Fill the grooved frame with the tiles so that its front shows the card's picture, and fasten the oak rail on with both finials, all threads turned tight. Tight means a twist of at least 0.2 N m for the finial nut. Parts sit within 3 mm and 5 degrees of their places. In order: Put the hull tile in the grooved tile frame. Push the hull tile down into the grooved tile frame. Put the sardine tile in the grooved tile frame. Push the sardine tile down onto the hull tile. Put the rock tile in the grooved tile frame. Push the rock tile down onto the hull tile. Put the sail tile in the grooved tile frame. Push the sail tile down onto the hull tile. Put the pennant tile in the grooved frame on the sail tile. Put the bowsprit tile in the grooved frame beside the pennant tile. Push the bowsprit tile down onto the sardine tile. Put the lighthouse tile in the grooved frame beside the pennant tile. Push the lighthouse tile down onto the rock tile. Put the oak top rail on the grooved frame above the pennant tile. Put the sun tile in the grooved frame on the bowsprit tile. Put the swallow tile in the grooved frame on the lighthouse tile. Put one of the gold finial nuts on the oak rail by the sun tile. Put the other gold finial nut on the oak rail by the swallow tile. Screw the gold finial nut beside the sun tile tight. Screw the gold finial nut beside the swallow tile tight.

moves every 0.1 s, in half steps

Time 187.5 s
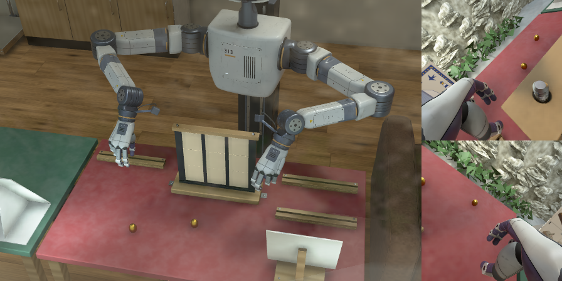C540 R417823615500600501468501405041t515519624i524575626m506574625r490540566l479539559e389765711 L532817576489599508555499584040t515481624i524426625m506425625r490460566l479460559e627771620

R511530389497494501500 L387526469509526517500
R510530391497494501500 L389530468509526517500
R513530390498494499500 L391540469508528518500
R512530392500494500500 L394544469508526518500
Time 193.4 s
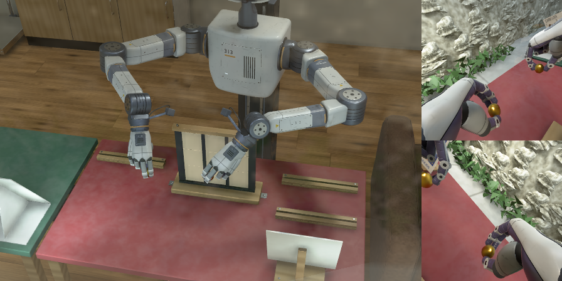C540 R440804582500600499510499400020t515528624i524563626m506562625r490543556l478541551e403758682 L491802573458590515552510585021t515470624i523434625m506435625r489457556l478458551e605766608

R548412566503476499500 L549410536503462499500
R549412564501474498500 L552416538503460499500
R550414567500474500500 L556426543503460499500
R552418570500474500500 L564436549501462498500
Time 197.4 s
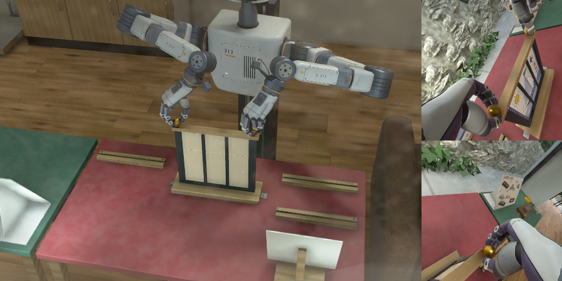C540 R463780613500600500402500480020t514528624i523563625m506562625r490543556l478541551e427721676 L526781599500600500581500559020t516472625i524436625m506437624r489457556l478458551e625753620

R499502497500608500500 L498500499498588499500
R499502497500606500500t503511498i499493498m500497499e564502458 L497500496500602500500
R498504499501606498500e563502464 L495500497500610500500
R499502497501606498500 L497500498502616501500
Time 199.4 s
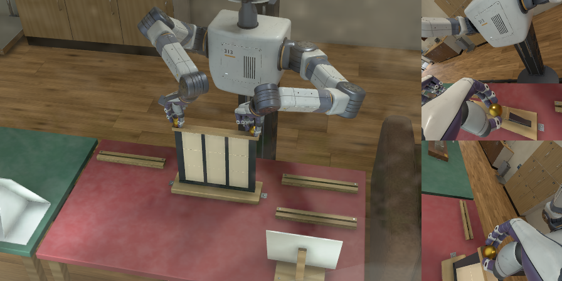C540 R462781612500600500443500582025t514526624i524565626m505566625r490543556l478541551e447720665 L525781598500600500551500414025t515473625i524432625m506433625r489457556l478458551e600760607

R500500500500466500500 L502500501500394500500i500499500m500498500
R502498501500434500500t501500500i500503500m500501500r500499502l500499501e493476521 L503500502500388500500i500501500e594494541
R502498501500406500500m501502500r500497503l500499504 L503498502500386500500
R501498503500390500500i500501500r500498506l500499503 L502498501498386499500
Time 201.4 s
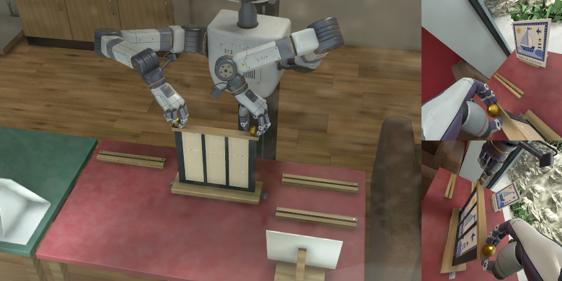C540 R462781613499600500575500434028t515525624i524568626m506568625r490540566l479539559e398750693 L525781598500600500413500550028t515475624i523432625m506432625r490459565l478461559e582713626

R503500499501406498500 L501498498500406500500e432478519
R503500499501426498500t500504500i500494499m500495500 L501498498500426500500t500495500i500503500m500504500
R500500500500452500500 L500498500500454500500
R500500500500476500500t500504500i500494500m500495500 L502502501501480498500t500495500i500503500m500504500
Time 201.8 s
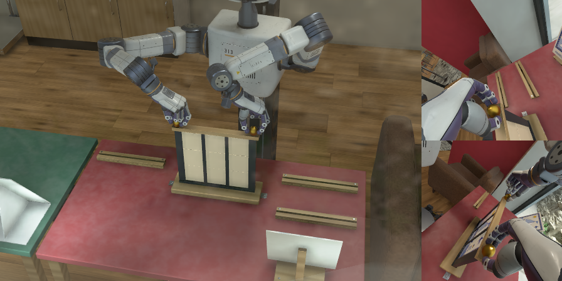C540 R463780612500600500598500482022t515528624i524565625m506565625r490540566l479539559e402755683 L525780598500600499400500498023t515471625i523434625m506433625r490460566l478461559e572710628

R500500500500496500500t500499500i500501500m500495500 L501502503500498500500t500495500i500504500m500499500
R500500500500518500500t500503499i499499499m500499499 L499502502502518501500t499500500
R497500501502548501500t500508498i499497498m500498498r500500498l500500499 L499500502502548501500i500501501
R499500502502576501500i499495499r500500497l501500497 L500500500500574500500t500495498i500501499m500504499e534488510
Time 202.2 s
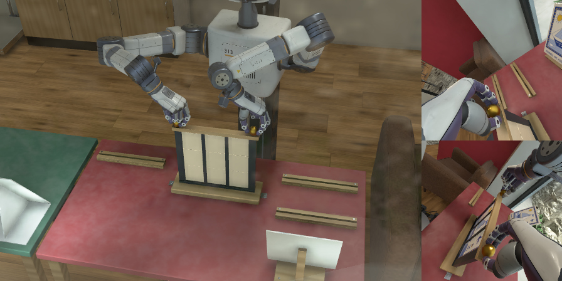C540 R462781612500600501593500464021t515529624i524565625m506564625r490540565l479539559e401754685 L525781598500600501401500517023t515472625i524435626m506432625r490460566l478461559e574710628

R499500502499596502500 L499500502498596499500t501490497i499503498m500506498r500499498l501500498
R499500502497606501500t501506499r500500497 L501498503498606499500t501487496i499505498m500507498r500500497
R500500500498606499500m500497500r500500497l500500498e495446543 L502498501500606500500l501500497e583502507
R501500498500606500500t502507498i499494498m500496499l500500498 L501498498500606500500t498489497r500500497
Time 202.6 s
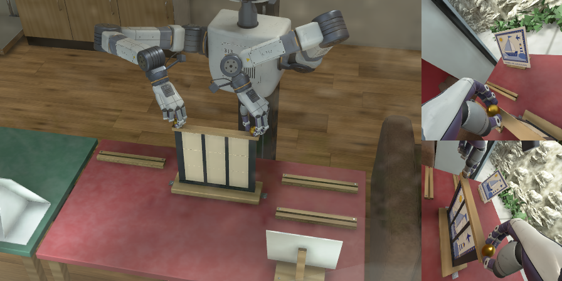C540 R462781612500600500548500412020t515529624i524565625m506563625r490540561l479539555e398747695 L525781598500600500436500577019t517470624i523436625m506435625r490460563l479460557e585709629

R503500499500606500500t502509498r500500497l500500498 L501498498500606500500r500500497l501500498
R503500499500606500500l500501498 L503498499499606502500t497489497l500500498e609536501
R501500498500610500500t502510498r500501497l500501498 L502500497501610503500r500500497l500500498
R501500498500614500500l500501498e562434450 L504500497499612502500e615564502
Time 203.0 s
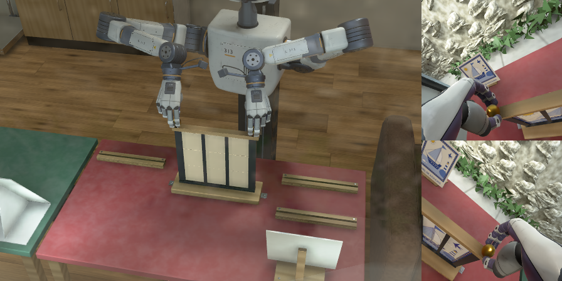C540 R462781613500600500477500403020t515529624i524564625m506563625r490540558l479540553e403735693 L525781599500600500504500600019t517470624i523437625m506435625r490460560l479460554e605715629

R502500497500616500500 L502500497500614500500i500503499r500499497l500499498
R502500497502614501500 L502500497500612500500
R500500496502610501500r499501499l500501499e584458435 L503500495501608503500
R500500496502604501500 L501500494501604503500r500499498l500499498
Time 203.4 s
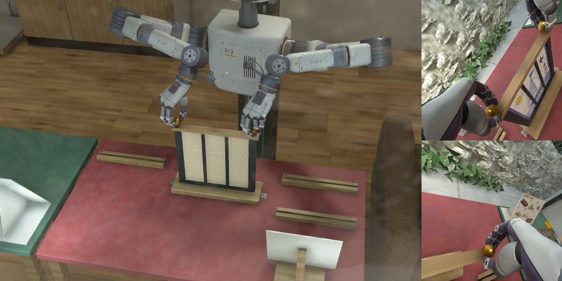C540 R463781613501600500422501438020t514528624i524564625m506563625r490541557l478541552e418725682 L525781599501600500565499576019t517470624i524437624m506435625r490459558l478459553e623730629

R499500497502604501500e596452455 L499500493501602503500e531580481
R499502497502606501500t504511497r500502499e603448463 L499500493502604501500e510592465
R499500497502608501500 L500500491502606501500t497488497i499502500r500498499
R500502496502612501500e574496457 L500500491502610501500
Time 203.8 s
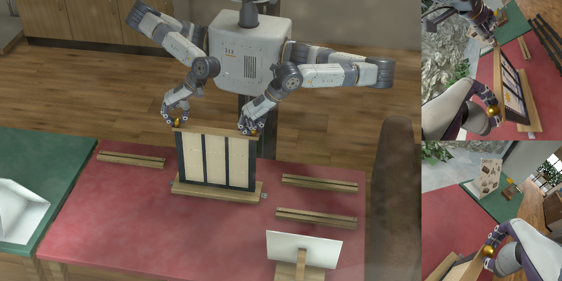C540 R463780613500600499401500512020t514528624i524564625m506563625r490543556l478541551e435717674 L526781599501600499600499508019t518470624i524437625m506435625r490458556l478459551e626746623

R497502496503610499500e570500461 L498500492502610501500t496489497
R497500496501596498500 L495500493503596502500t495489497
R497500496501570498500 L495500493503570502500i500503499
R497502496501538498500 L494500494502536501500
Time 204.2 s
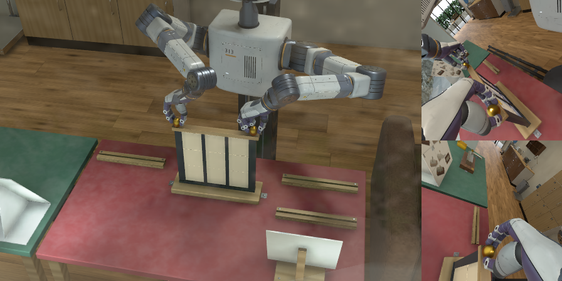C540 R463780613499600499424500565020t514528624i523564625m506563625r490543556l478541551e445718667 L526781599500600500587500451019t518470625i524437625m507435625r490457556l478459551e618750616

hold
Rt505511497 L494500494500502500500
L494500494t494489496
hold
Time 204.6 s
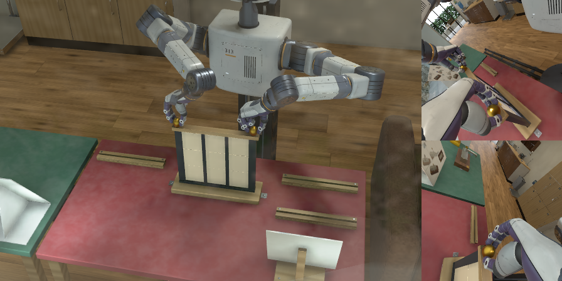C540 R463780613499600499426500567020t514529624i523564625m506563625r490543556l478541551e445719666 L526781599500600500586500449019t517470624i524437625m507435625r490457556l478459551e617751616

Rt504509498i500496499 Lt494491497i499502499m500504498
R497502496501496498500t502504500i500498500m500499500 L494500494502496501500t498496499i500501499m500502499
R497502496501492498500t500499500i500501500m500501500 L494500494502490501500t501501500i500499500m500499500
R497502496502470497500t500497500i500503500m500503500e496488511 L494500494500468500500t500503500i500497500m500497500
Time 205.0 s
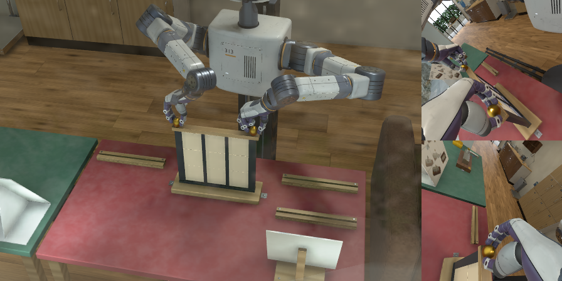C540 R463780613499600499423500564022t514527624i524564625m506564625r490543556l478541551e445719667 L526781599500600500588500452022t518472625i524436625m507434625r490457556l478459551e617751616

R497502498502444497500 L496500495500442500500t500503500i500496500m500496500
R500500500501414498500i500501500 L498500499500414500500m500498500
R503500504500398500500 L501498503500398500500i500499500
R503498504500392500500e448482549 L501498503500394500500
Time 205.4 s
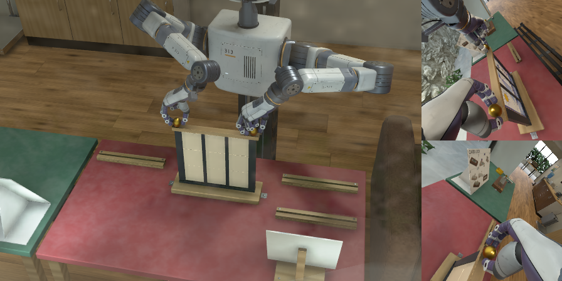C540 R463781612500600500401500511026t514525624i524566625m506566625r490543556l478541551e440715672 L526781598501600500600499509027t518474625i524433624m507432625r490457556l478459551e625749621

R499500502500394500500i500501500m500501500r500499502l500499502 L499498502500394500500
R498500499500398500500m500502500r500498504l500500503 L497500501500396500500t499500500r500502504l500500502e501456519
R498502499500398500500l500500503e425510557 L498500499499394502500t498500500i500499501l500501503
R500500500500396500500r500499504l500500502 L498500499499394502500r500501503
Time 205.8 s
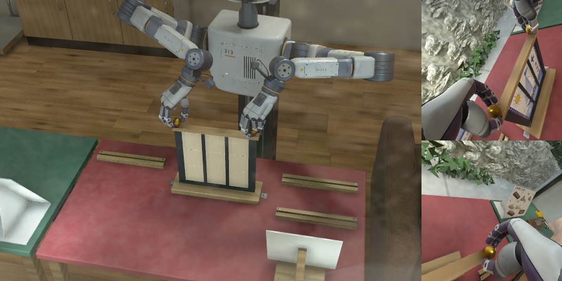C540 R463781612500600500418500443028t514525624i524567625m506568625r490541560l478541554e427715683 L526781598500600500570500572028t516475625i524432625m507432625r490459559l478459553e626741625

R499500502501392498500t501501500r500500502 L497498501500392500500t499500500r500500502
R499500502501388498500e409550561 L498500499501388498500r500500502l500500502e416428486
R496502500501388498500i500501500r500500502l500500502 L497500498501386498500
R498500499498390499500 L498500499499386497500r500500502l500500503
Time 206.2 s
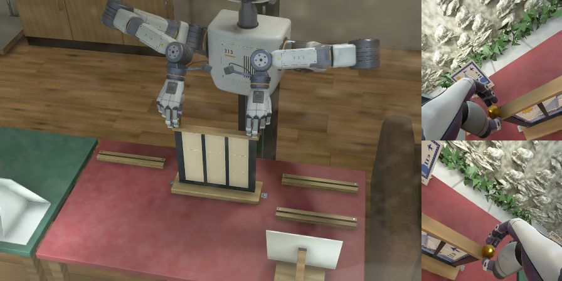C540 R462781613499600501479500402027t515526624i524567625m506568625r490541562l478541556e410723694 L525781598499600500502500600028t516475625i524432626m507432625r490459561l478460555e613728623

R500502500499394497500r500500502e438568534 L500500500499390497500r500500502e391444490
R501502498501396498500r500500502l501500502 L500500500501394498500
R499500497501398498500r500500502e460588494 L500500500501396498500t499500500r500500502l501500501e398448510
R499500497501396498500r500500502e467616468 L500502500503394499500r500501503l501501502e398444523
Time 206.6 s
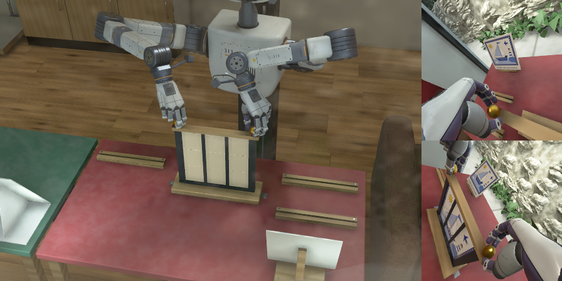C540 R463780612499600500548500412027t515526624i524568625m506568625r490541564l478541558e400737698 L526781598499600500436500577028t515475625i524432626m507432625r490459563l478460557e593719622

R497502498502392497500l500499501e485612453 L498500499501392498500r500500502l501500501e402450528
R496504500502390497500r500499501 L498500499501392498500r500500502l500500501e409462527
R501502498501400498500 L500500500501400498500r500500501l500501501e427478517
R503500499500414500500t500505500m500496500l501499501 L503500499500414500500t500494500i500506500
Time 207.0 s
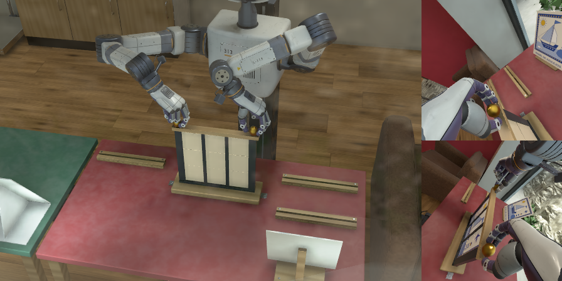C540 R462781612500600500593500463027t515526624i524568625m506568625r490540566l478540559e400754688 L525781598500600500401500517028t515475625i524432626m507431625r490459566l478461559e576710628

R504500500500442500500i500501500 L502500501500444500500
R502500501500468500500m500496500 L502500501500470500500t500494500i500506500
Rt500499500m500496500 L499500502t500499499i499502499
R500500500500506500500t500502499m500499500 L499500502502506501500t501495499i499503499m500502500r500500499
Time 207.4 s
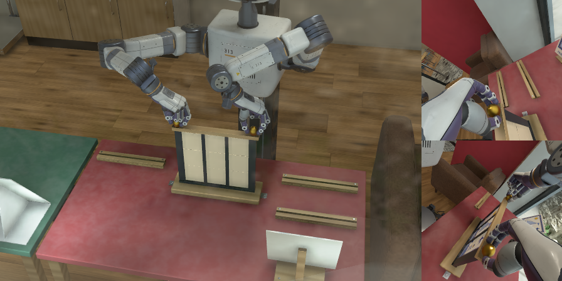C540 R463781612500600499598500483024t515528625i524569625m506564625r490540566l479539559e403756682 L525781598500600500400500497022t515471625i524436626m507432625r490459566l478461559e572711627

R500500500500536500500t500507498i499497500m500498499r500501499l500500499 L500500500502536501500t501491497i499505498m499504499r500500497l501500497
R499500502500564500500r500500497l500500497 L500500500500566500500e528490511
R501498503500590500500t500505499i500499500 L501498503498590499500t501493498r500500497
R503498504500602500500t501505499i500499500m500498499r500500497e481458556 L501498503500602500500t500493498r499500497l501499497
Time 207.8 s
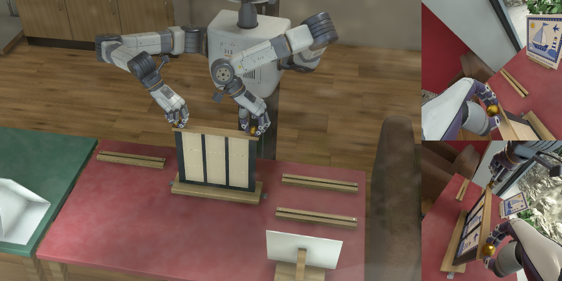C540 R462781612500600500580500441021t513530624i523568625m506564625r490540563l479539557e399754689 L525781598500600500409500542020t516469624i524436625m506433625r491459563l479461557e577710628

R503498502500608500500t503505499i500498499m500497499r500500497l501501498 L503498502500606500500t500493498i499505499
R504498500500608500500t503507499i500497499m500496499l501501498 L504500500500608500500t499491498i499506499m501504499r500500497e588506506
R504500500498606499500t504508498i500496499r500500497l501501498 L503500499499606502500t499489497r500499497l500500498
R504498500497606501500t504510498r500500497l500500498 L503500499500606500500l500500498
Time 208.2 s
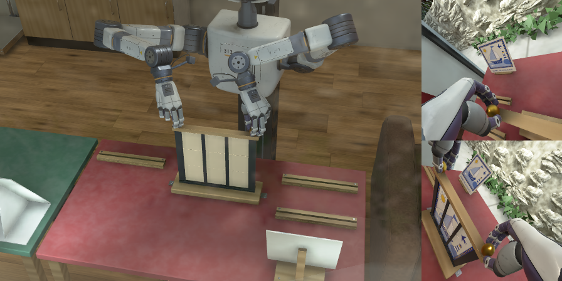C540 R462781613500600500521500402019t514531624i524567625m506563625r490540560l479540554e399743696 L525781598500600500460500592019t516470624i524438625m506434625r490459559l479460554e593711629

R505500498499608502500l500500498e541436472 L504500497499606502500r500499497l500500498e610544499
R505500496500612500500t504510497i499496499m500496498r500501498l500500498 L504500497500612500500l500499498
R505498496500614500500r500501498l500501498 L505500496501614503500r500499498
R504500493501616503500t505511497e581442433 L505500496502614501500e604582503
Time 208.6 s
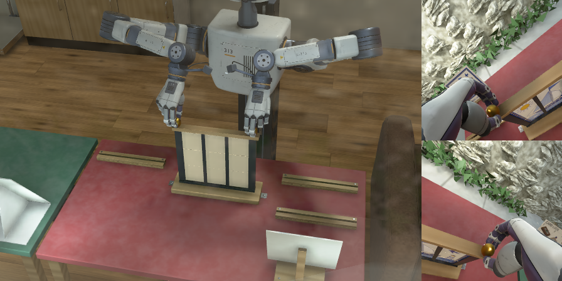C540 R462781613501600500448501414019t514530624i523566625m507562624r490541557l479541552e408732689 L525781599501600500535500594019t516470624i524439625m507434625r490458557l479459551e614722628

R504498493501612503500m499497499r499501499e585448433 L503500495501610503500
R503498495501606503500l500501499e585460437 L502500492499604502500
R501500494501604503500r500501499e593450451 L500500491501602503500e539576487
R499500493501606503500e612430466 L500500491501604503500t498489497r499499499l500499500e519592469
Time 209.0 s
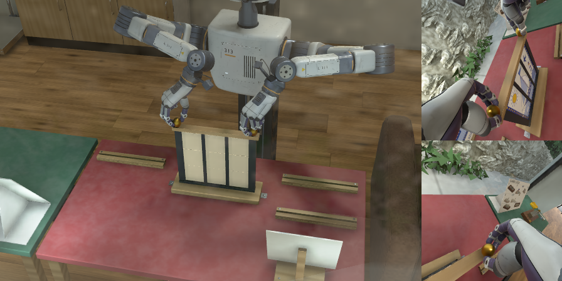C540 R463781613501600500405501469019t514530624i523566624m506562624r490542556l478542551e424723677 L525781599501600500587499549019t517471624i524439625m507434625r490458556l479459551e627736628

R499498493501608503500e611440470 L500500491502606501500e498592458
R498500492500612500500t506512497r499502499 L500502491502610501500
R495500493500612500500e562510454 L498502492502612501500
R495500493500602500500e547518460 L496500491503600502500t496489497
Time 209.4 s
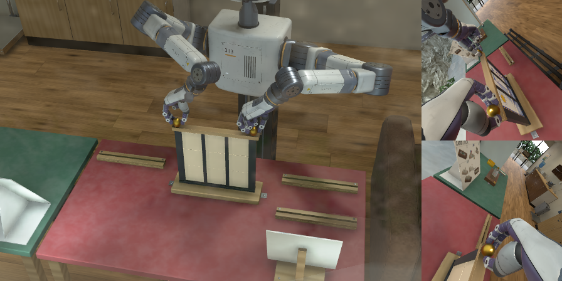C540 R463781613500600500409501541019t514530624i523566625m505562624r490543556l478542551e441717670 L526781599501600499597499477019t517470624i524438625m507434625r490457556l478458551e624750620

R495500493502584501500e546504475 L495500493503582502500
R494500494502550501500e532498488 L495500493502550501500
R493498496500522500500e518494496
R493500496
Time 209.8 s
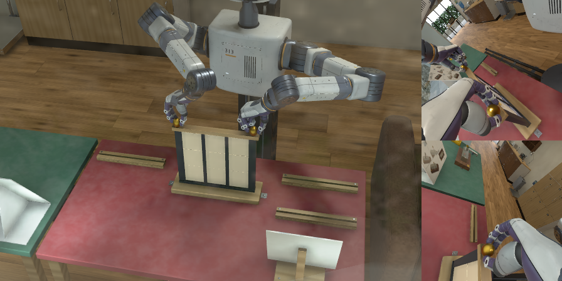C540 R464781613500600500425500567019t514530624i523566625m505562624r489543556l478542551e447718667 L526781599500600500586500450019t517470624i525438626m507434625r490457556l478458551e617752615

hold
hold
R491500495500496500500t503506499i500498500m500498500 L492500493500496500500t497494498i499503499m500502499
R491500495500488500500t500501500i500499500m500499500 L492500493500488500500t500499500i500501500m500501500
R491500495500464500500t500498500i500502500m500502500 L492500493501464498500t500502500i500498500m500498500
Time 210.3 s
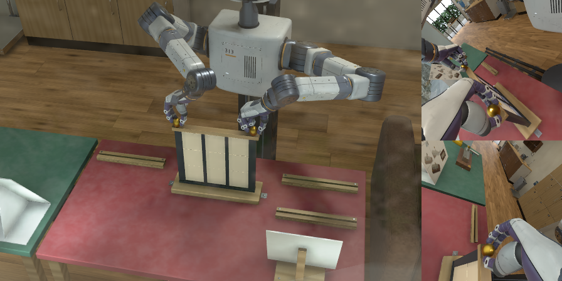C540 R463781613500600500423500564020t514529624i523566625m505562625r489543556l478542551e447717667 L526781599500600499588500452020t517471624i525438626m507434625r490457556l478458551e617752616

R493500496500438500500t500498500i500503500m500503500 L494500494503436499500t500504500i500496500m500496500
R495500497500412500500 L496502495502410501500
R500500500500396500500i500499500e457476545 L500500500500396500500m500500501e548474541
R501500503500392500500i500497500 L501498503500392500500i500499500m500502500
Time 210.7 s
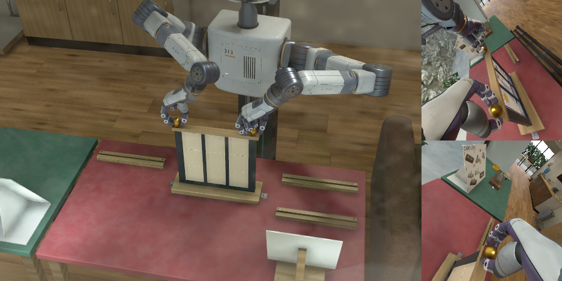C540 R463781612500600500401500517026t514526625i523569625m505565625r489543556l478542551e441714673 L525781598501600500600499504028t517475625i525434626m507430625r490457556l478458551e625749621

R498498503500394500500 L498498503499394502500t499500500i500497500m500502500r500501501l500501501
R497500501500396500500t501502499e429500554 L497500501499396502500r500501504l501502502
R498500499500398500500 L497500498500398500500i499498500l501502503
R500500500500394500500 L498500499500394500500t499500500i499500500r500501502l501501505e456438496
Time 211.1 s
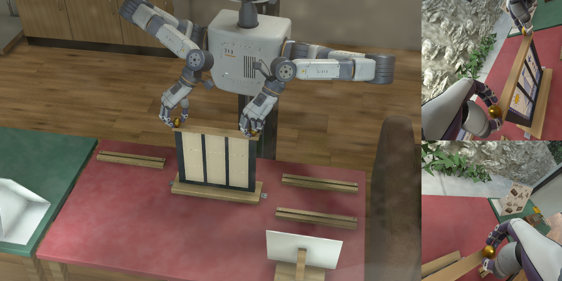C540 R463781612500600500415500448024t515526624i523566625m505565625r489543556l478542551e427713684 L526781598500600500574500568029t516475625i524431626m507432625r490458559l478460553e626741625

R497500501500392500500 L497500501500390500500r500500502
R497502501498390499500t499502500e410552560 L497500501501388498500r500500502
R497502498499388497500 L498500499501386498500r500500502l500500502e399430485
R498502499501388498500 L499500497499386497500r500500502
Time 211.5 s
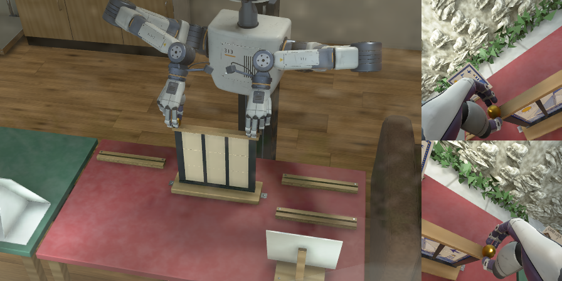C540 R463781613499600500473500404023t515527624i523566625m505565625r489543556l478542551e410723695 L525781598499600501508500600028t515475625i524432626m507432625r490458561l478460557e612729622

R498500499501392498500 L500500500499390497500r500500502l500500502e391446490
R499500497499396497500e449582513 L500502500501396498500r500500502e395446504
R499500497499398497500e457606487 L500502500501396498500r500500502e398444514
R499500497499396497500t499502499e469618465 L500500500502394497500e400444524
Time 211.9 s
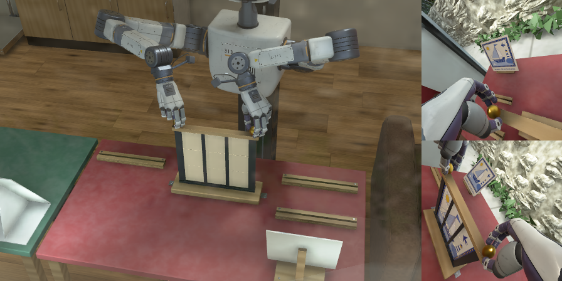C540 R463781613499600500543501410024t515527624i523566625m505565625r489543556l478542551e400739698 L525781598499600499440500580028t515475625i524432626m507432625r490459564l478460559e592718623

R497502498501396498500 L500500500504394497500e407456524
R497502496501396498500 L498500499503396499500r500501501l501501501e417466522
R503500499501404498500 L500500500500406500500
R504500500501418498500t501503501i500501500m501496500r501497511l501497509 L502498501500420500500t500494500i500506500m500505500r500501502e449492509
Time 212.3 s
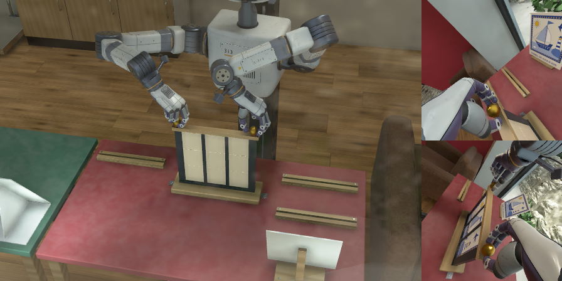C540 R462781612499600499591500458023t514529623i524567625m505565625r489543556l478542551e400752688 L525781598500600500403500523028t515475625i524432626m507432625r490459565l479461560e576711627

R502500501501444498500t501498501 L502500501500446500500m499500500
R500500500503470499500m501499500 L500498500500470500500i500506500r500500501
R499502502502490501500t500504499i500498500r500500502l500500502 L499500502500492500500t500499499i500502499m500502499
R501502503502508501500t501508498i500496499m500498498r500500497l500501498 L500500500500510500500t500495499i499503499m500505499r500500499l500499499
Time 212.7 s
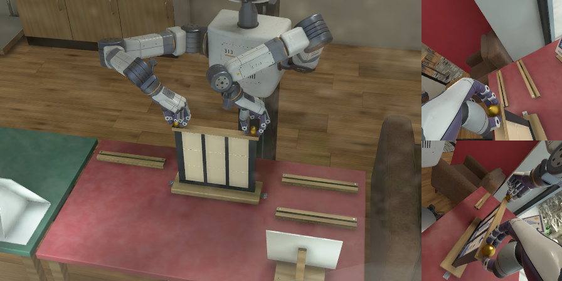C540 R463781612500600500599500483024t515527624i524568625m506564625r490540566l479539559e403755683 L525781598500600500400500497022t515471625i524436626m506432625r490460566l479461560e572711627

R499500502500538500500t501507499m500498499l501500497 L499500502500540500500t501491498i499504499m500506499r500500497l500500497
R499498502500568500500t501503500i500499500l501500497 L499500502500568500500t501493498i499504499m500504499l501500497
R499498502500592500500t502504499r500500497l500500498 L499500502500592500500t501492498i499505499m500504499r500500497l501500497e546488512
R502500501500604500500t502506499i499498500m500497499l500500498e481454558 L502500501500602500500t500493498r500500497l501499497
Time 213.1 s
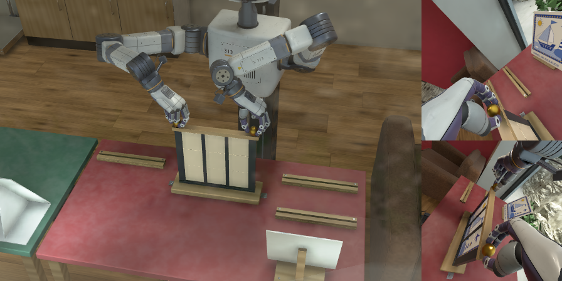C540 R462781612500600501585501447021t514529624i524567625m506564625r491540563l479539556e399752690 L525781598500600500406500535020t516470624i524436626m506434625r490460563l479461557e577710628

R502500501498608499500t502507498i499496499m500496499r500500497l500500498e494434552 L500500500500608500500t500492498m500505499
R503500499498608499500t502509498r499500497l501501498 L501500498500606500500t500490497i499506498m500505498r500500497l500500498
R503500499500608500500i500496499m500495498l501501498 L501500498500606500500t500489497r500500497l500500498
R503500499500608500500t502510497i500495499m500494498r500501497l500501498 L501500498499606502500t500490497i500505498m500504498l500500498e605532501
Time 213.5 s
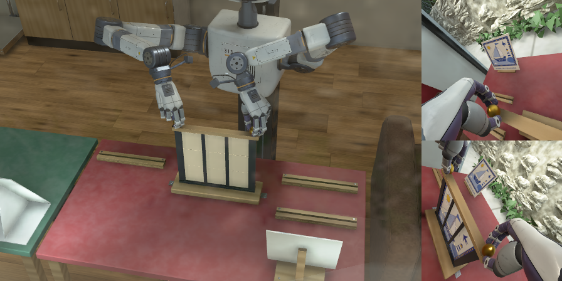C540 R462781613500600501528501404020t514530624i523566625m506564625r490540559l479540554e400740697 L525781598501600500454500589020t516471624i523437625m506435625r490460560l479460554e594711629

R504500497499608502500r500501498 L501500498499608502500t500492498i500503499m500503499r500499497l500499498
R502500497499612502500t502511497i499495499r500501498l500501498e561432456 L501500498500610500500e614560501
R502500497499614502500 L502500497500612500500t500490497i499503499l500499499
R502500497499616502500 L502500497502612501500t500488497i499504499m500504499r500499499l500499499e598578502
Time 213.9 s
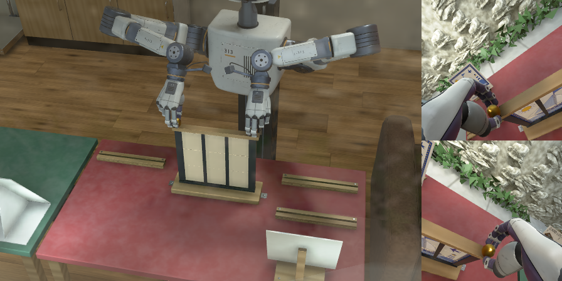C540 R462781613501600500456501410020t514529624i524565625m507563625r490541557l479541551e410728690 L525781599501600500527500596020t516471624i524437625m506435625r490459557l478459552e615722629

R502500497501612503500t503511497r500501499l500501499e592442437 L502502497502610501500
R500500496502606501500 L500500496502604501500r500499499l500499499
R500500496502606501500e589466447 L500500496501604503500r499499499e538578485
R498500495502606501500e592466453 L498502495501604503500t499488497e516592468
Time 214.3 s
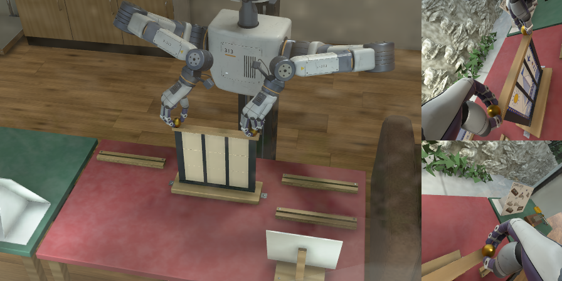C540 R463781613501600500407501463020t514529624i523565625m507563625r490542556l478542551e426720678 L526781599501600500584499554020t517471624i523437625m506435625r490458556l478458551e627736628

R498500495501608503500 L498502495502606501500e492588457
R498500495501610503500e574498454 L498502495503610499500
R496500495500612500500t504512497r499501500e562512454 L497502494503610499500
R496500495500600500500e557504468 L496500495502600501500t496489496i499506498m500504498r500499500
